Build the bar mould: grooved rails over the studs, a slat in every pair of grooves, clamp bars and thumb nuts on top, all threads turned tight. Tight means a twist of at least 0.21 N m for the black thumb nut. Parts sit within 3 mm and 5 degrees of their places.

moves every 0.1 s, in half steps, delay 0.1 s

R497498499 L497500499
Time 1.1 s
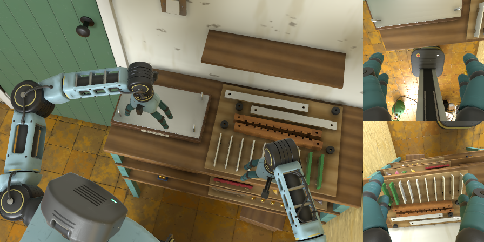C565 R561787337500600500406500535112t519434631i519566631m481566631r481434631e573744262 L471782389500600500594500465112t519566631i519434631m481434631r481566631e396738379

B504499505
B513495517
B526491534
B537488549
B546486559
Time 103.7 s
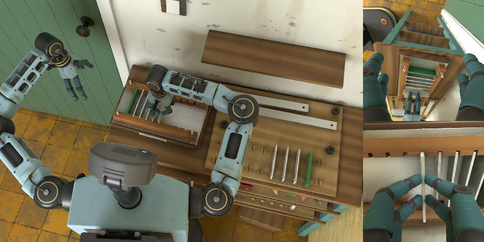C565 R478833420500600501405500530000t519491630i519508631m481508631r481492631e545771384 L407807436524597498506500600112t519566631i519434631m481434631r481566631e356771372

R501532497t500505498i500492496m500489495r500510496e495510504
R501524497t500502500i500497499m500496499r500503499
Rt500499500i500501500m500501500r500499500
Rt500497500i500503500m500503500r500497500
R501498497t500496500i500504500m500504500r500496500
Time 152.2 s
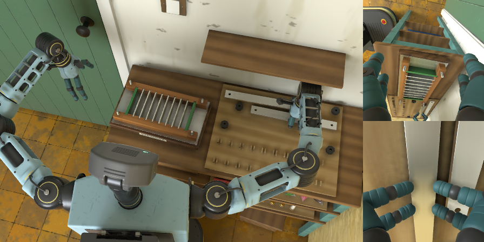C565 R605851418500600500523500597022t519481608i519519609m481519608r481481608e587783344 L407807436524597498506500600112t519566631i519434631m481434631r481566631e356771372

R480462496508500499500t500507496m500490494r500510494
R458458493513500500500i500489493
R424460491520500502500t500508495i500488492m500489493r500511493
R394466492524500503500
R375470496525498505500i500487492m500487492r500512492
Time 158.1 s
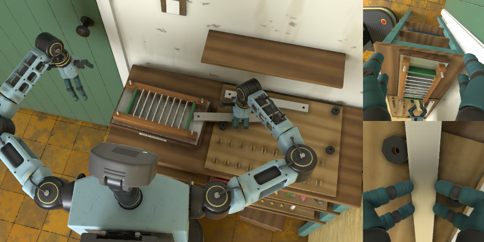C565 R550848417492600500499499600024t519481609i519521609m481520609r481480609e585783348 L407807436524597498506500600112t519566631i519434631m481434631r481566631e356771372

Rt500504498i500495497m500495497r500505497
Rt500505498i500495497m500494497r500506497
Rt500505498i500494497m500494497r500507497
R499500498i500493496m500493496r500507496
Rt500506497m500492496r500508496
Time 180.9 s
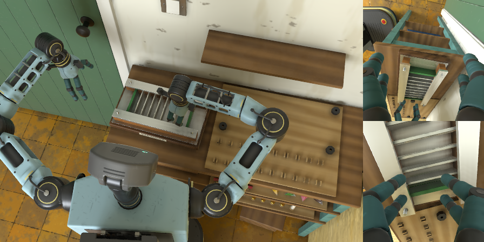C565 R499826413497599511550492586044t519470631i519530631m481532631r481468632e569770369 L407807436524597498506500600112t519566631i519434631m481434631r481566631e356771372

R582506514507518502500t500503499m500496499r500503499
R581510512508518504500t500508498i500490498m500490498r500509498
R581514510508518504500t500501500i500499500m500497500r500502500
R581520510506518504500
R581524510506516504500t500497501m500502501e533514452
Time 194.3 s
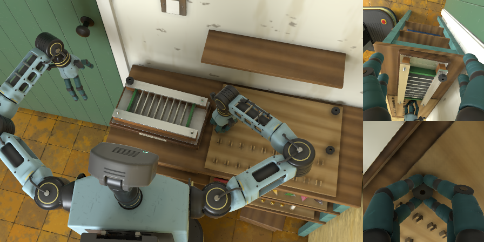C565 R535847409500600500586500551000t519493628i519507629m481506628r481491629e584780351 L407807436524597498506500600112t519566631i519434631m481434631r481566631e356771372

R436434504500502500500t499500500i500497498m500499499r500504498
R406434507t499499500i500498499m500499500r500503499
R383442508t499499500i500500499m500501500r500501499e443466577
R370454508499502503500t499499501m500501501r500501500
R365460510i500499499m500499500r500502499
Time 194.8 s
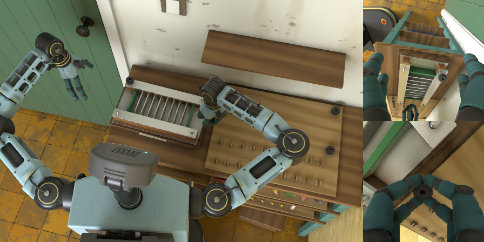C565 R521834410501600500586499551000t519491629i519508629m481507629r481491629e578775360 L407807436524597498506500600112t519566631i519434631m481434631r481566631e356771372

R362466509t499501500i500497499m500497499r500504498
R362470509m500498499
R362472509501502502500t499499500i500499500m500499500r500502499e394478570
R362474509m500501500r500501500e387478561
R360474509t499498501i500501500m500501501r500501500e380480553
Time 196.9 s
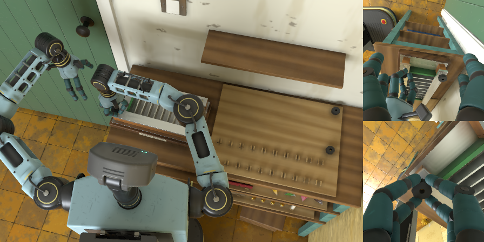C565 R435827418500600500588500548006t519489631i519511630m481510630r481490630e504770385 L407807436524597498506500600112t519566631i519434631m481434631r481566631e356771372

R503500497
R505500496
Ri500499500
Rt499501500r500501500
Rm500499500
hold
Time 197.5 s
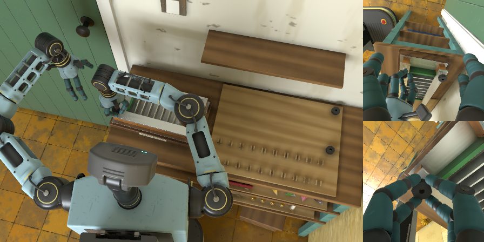C565 R435827418500600500588500548006t519489631i519510630m481510630r481490630e505770385 L407807436524597498506500600112t519566631i519434631m481434631r481566631e356771372

Rm500500501r500499500
Rt499500500
R504500499502500499500i500501500m500501500
R504504499504500499500
R504506499
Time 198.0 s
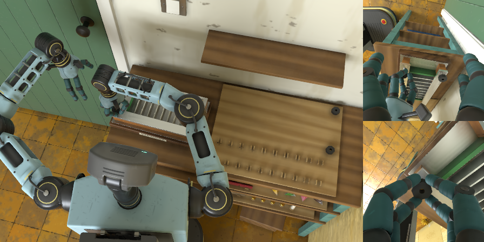C565 R435827418500600500588500548006t519489631i519511631m481510630r481490630e505770385 L407807436524597498506500600112t519566631i519434631m481434631r481566631e356771372

R503508497
R503508497
R501510497
R501510497
R501508497
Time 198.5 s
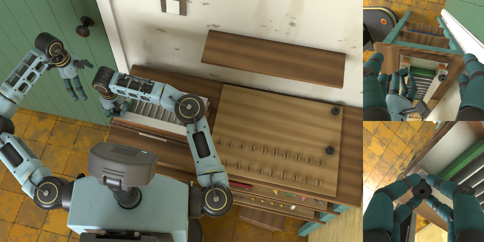C565 R436830418501600501588499548006t519489631i519511631m481510630r481490630e505771385 L407807436524597498506500600112t519566631i519434631m481434631r481566631e356771372

Rr500499501
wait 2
R502498499t499499500m500501500r500498500
Rt499496500i500503500m500504500r500495500
R499498498t499493501i500507501m500507501r500492501
R499494496t499493501i500507501m500508501r500491501
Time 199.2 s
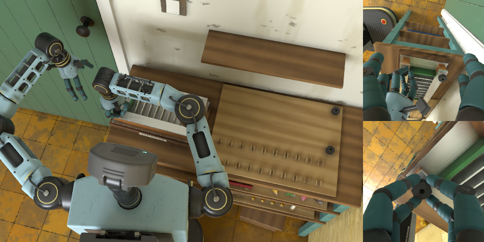C565 R436830418501600501588499548009t519488631i519513631m481512630r481489630e505772385 L407807436524597498506500600112t519566631i519434631m481434631r481566631e356771372

R496480495t499493501r500492501
R501464496t500496500i500503500
R503454497t500499500m500501500r500498500
R504452499
R502466499r500501500
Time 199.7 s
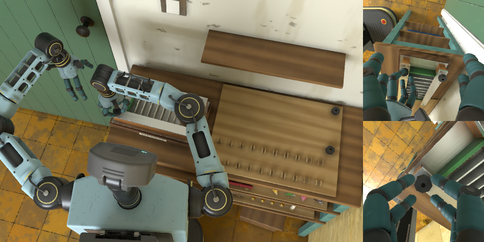C565 R435823417500600502588499548023t518480631i519519631m481519631r481480631e505769385 L407807436524597498506500600112t519566631i519434631m481434631r481566631e356771372

R501482497
hold
hold
hold
B499496500
B497485500
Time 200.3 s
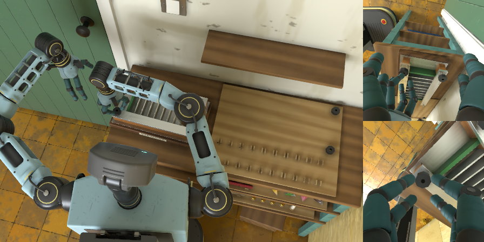C565 R435821417501600501588499548022t518481631i519519631m481519631r481481631e505768384 L407807436524597498506500600112t519566631i519434631m481434631r481566631e356771372

B494469500
B492454501
B491446501
B490445501
B491450501
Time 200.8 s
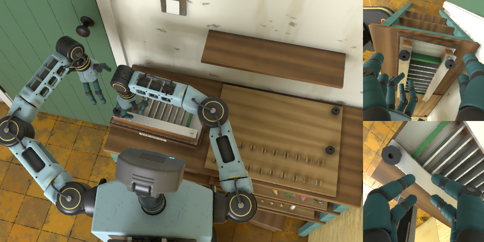C565 R459821412500600502588499548022t518481631i519519631m481519631r481481631e528768380 L430807430524597498506500600112t519566631i519434631m481434631r481566631e378770367

R493502498499500498500 B493461501
B496476500
hold
R494500500
hold
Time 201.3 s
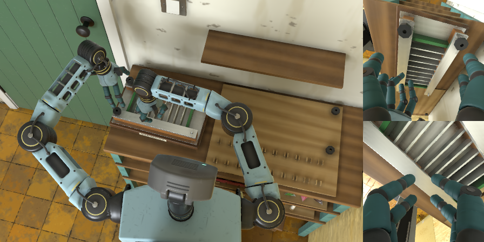C565 R469821410501600501588499548022t518481631i519519631m481519631r481481631e538768377 L441807428524597498506500600112t519566631i519434631m481434631r481566631e389771364

hold
hold
hold
hold
hold
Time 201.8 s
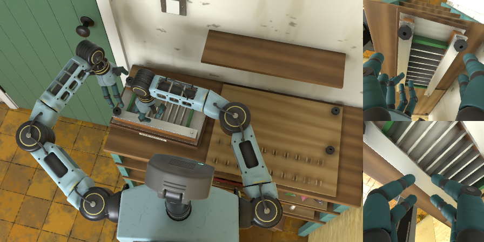C565 R468821410501600501588499548022t518481631i519519631m481519631r481481631e538768377 L440807428524597498506500600112t519566631i519434631m481434631r481566631e389771364

R516500497500494500500t500501500i500499500 L487498500
R537500497503486501500t500495500i500505500m500506500r500494500 L473498500
R573502498505474503500t500492500i500508500m500508500r500492500 L446498503
R602504499507462502500 L422498504
R625506498509454501500e636496505 L399498507
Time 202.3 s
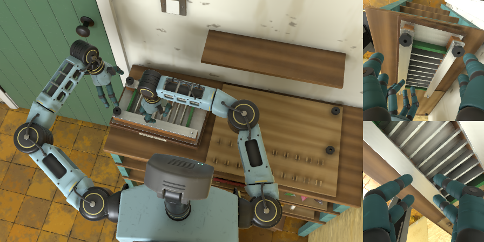C565 R475822410500600503583498556033t518475632i519524631m481524631r481476631e544768378 L434807428524597498506500600112t519566631i519434631m481434631r481566631e388771363

R636506498509450501500e642496492 L391500508
R642506497509448501500 L393500507
R644506498508446499500 L406500507
R644506498510446497500 L428498504
R642506499510448497500 L451498503
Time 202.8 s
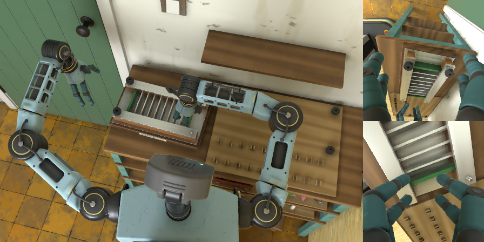C565 R504823410496599511556494583038t518473632i519527631m481527631r481473631e575768377 L412807431525597498506500600112t519566631i519434631m481434631r481566631e384773359

R642506499511448496500e620516436 L473498500
R644506496511448496500e613518426
R644508498511446494500e607518415 L497498499
R644508498511448494500e597520408
R642508499512448492500
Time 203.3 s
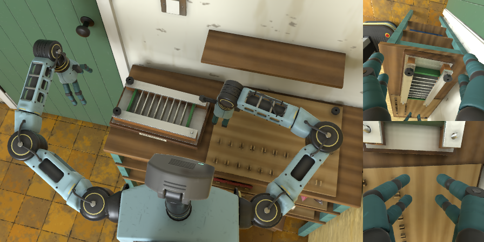C565 R535825410492598517519485597038t518473632i519527631m481527631r481473631e602772362 L407807431524597498506500600112t519566631i519434631m481434631r481566631e383773358

R642506499512448492500
R642506499514448491500
R642506499514448491500
R642508499516448491500
R642508499516450491500
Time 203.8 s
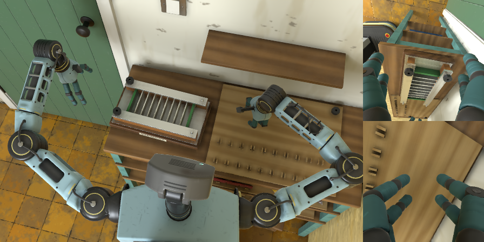C565 R568826410488596524477473593038t518473632i519527631m481527631r481473631e620778336 L407807431524597498506500600112t519566631i519434631m481434631r481566631e383773358

R642508499515450489500
R642506499515450489500
R642506499515450487500
R640506499517450486500
R641508501514450485500
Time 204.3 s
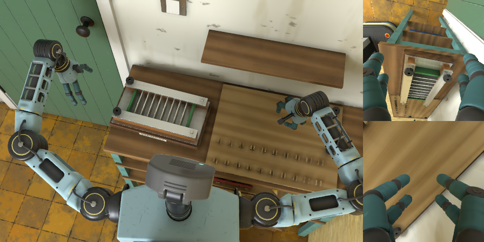C565 R598828411484594530442466574038t518473632i519527631m481527631r481473631e624781319 L407807431524597498506500600112t519566631i519434631m481434631r481566631e383773358

R640508504513450481500
R639510508508450479500
R636510513504448473500
R632516525494446468500
R624522532484446463500e483488592 Le503500501
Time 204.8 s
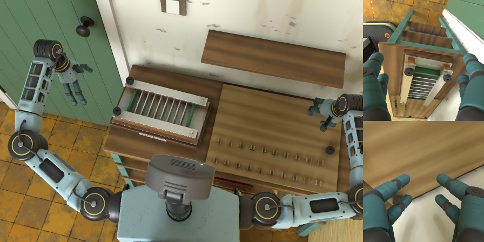C565 R626830412486594530416472547038t518473632i519527631m481527631r481473631e624782318 L407807431524597498506500600112t519566631i519434631m481434631r481566631e383773358

R600534537477454461500
R574542535478464463500
R544546526483478472500
R522544516
R508530506
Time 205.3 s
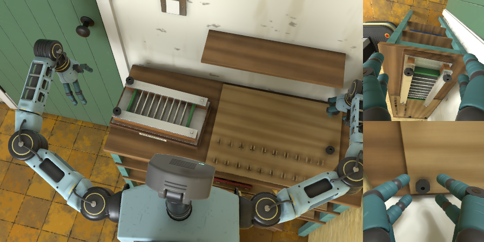C565 R644839419501599514403498523038t518473632i519527631m481527631r481473631e620781337 L407807431524597498506500600112t519566631i519434631m481434631r481566631e383773358

R501514502499500496500
hold
hold
hold
hold
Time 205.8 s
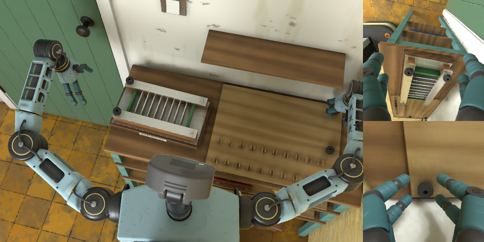C565 R645842420503599513402500522038t518473632i519527631m481527631r481473631e619781340 L407807431524597498506500600112t519566631i519434631m481434631r481566631e383773358

hold
R497498497
R495496497
hold
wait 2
R497510499 L507500502498488501500t500495500i500505500m500505500r500495500
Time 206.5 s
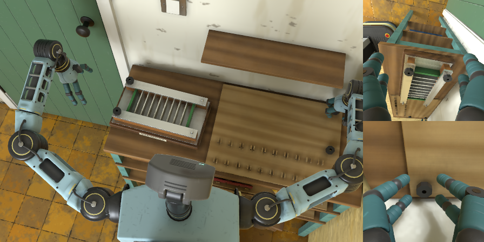C565 R644841420503599513402500522038t518473632i519527631m481527631r481473631e619781339 L407807431524597498506500600112t519566631i519434631m481434631r481566631e383773358

R497520499 L514502506495476504500t500488500i500512500m500512500r500488500
R497528499 L526504510491458505500t500488500i500512500m500512500r500488500
R497528499t500507500i500494500m500494500r500506500 L534506514487446506500t500489500i500511500m500511500r500489500
R497520499t500513500i500488500m500488500r500513500 L537506516487440506500t500489500i500511500m500511500r500489500
R499510498t500513500i500488500m500488500 L534504514488442508500t500489500i500511500m500511500r500489500
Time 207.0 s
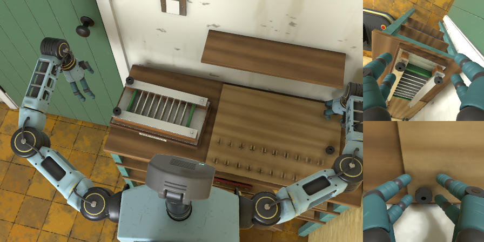C565 R644846420503599513402500522032t518477632i519524631m481524631r481476631e619782340 L411808433521598498480506598087t519551631i519448631m481448631r481552631e385772360

R499502498t500502499i500498499m500498499r500502499 L532504515490446507500t500489500i500511500m500511500r500489500
Rt500501498i500496498m500493497r500508497 L530504514492448507500t500489500i500511500m500511500r500489500
Rt500505497i500490495m500485494r500515494 L530506516491448505500t500489500i500511500m500511500r500489500
Rt500509496i500485493m500481492r500520492 L530504514493448504500t500488500i500511500m500511500r500489500
L530504514493448504500t500488500i500512500m500512500r500488500e521490520
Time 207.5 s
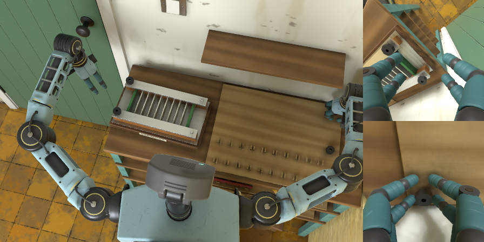C565 R644847420503599513402500522004t518489628i519509627m481520631r481480631e619783340 L419809437517599499439511579050t519532631i519465632m481465632r481535632e390771365

R499498498i500494497 L531504513494450506500t500489500i500512500m500512500r500488500e523488520
R497484497502500499500 L531504513494450506500t500494500i500511500m500511500r500489500
R492470496504500501500t500498501i500502502m500485495r500515495 L531506513494448506500t500496499i500506499m500506499r500494499
R475456489512500505500t500492503i500512505m500496499r500504499 L530504514494448506500t500496499i500504499m500504499r500496499
R454454481522498510500t500494502i500509504m500494498r500507498 L530504514494448506500t500499500
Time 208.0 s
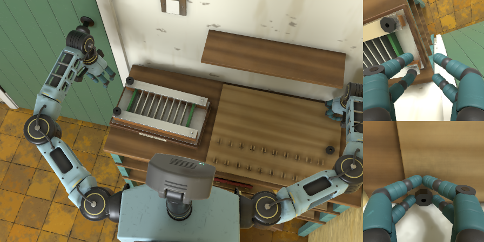C565 R643843420503599516402499522003t518489628i519508627m481521631r481480631e620782337 L426811441512599499413511549026t519520631i519478631m481478631r481522631e395769369

R421462477529498512500t500501500i500500499m500486496r500514495 L530504514496448506500i500501500m500501500
R396470477531496513500t500507497i500490495m500481493r500520492 L529506512496448506500r500499500
R374476481527496512500m500481493r500519492 L530506514497448505500
R366476488520496508500i500494498 L528508514497448505500
R361476498i500498500 L528508516497448505500
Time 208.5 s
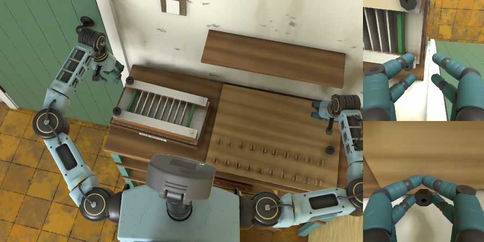C565 R622837416496593535403488519000t518491627i519505625m481520631r481480631e624782320 L432812444508600499401508511025t519520631i519479631m481479631r481520631e401768374

R361476505501498504500t500498501i500502502m500485495r500514495 L528508514497448505500
R360474509494498502500t500492503i500512504m500495499r500504499 L530508514497448505500
R362472509492498501500t500494502i500509503m500493498r500506498 L529510512498450507500
R363470510491498499500t500501499i500500499m500486495r500514495e481484573 L529512512500452506500
R363470510491496499500t500507497i500490496m500481493r500520493e476480583 L527512512500452506500
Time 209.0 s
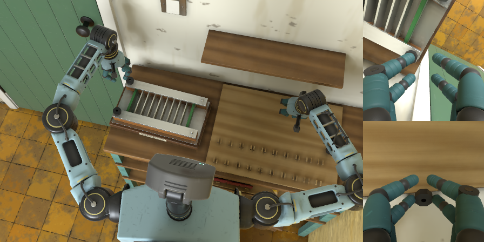C565 R595832418495594534402488518011t518485629i519513629m481521631r481479631e623782325 L438814447504600499403504477025t519520631i519479631m481479631r481520631e406768377

R363472512489496497500r500519493e469476592 L525514511499454504500
R363472512489498497500t500503499i500494498e460474597 L522518510499458504500
R363472512491498497500i500498499 L520524508501464504500
R363470512491498497500t500498501i500502501m500485495r500515495 L517526507501470502500
R363472510491498497500t500492503i500512504m500496499r500504499 L512528505501478502500
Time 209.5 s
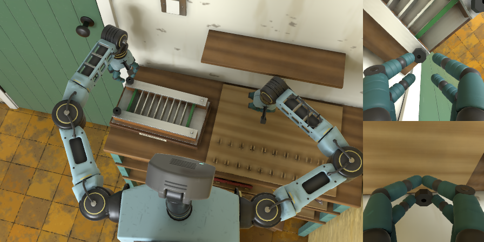C565 R566826421497596526402492517000t518491627i519505626m481520631r481480631e616777344 L443818450501600500415500447025t519520631i519479631m481479631r481520631e412769380

R363472510491498497500t500494502i500509503m500494498r500506498 L509530501501484502500
R365476510491498497500t500501500i500499500m500486495r500514495e411472589 L504530501
R365478510491498497500t500507498i500490496m500481493r500519493e401472584 L502528499502496499500
R365482510491498497500m500481493r500519493e394476576 L499518498
R369488510492498496500i500494497e390486569
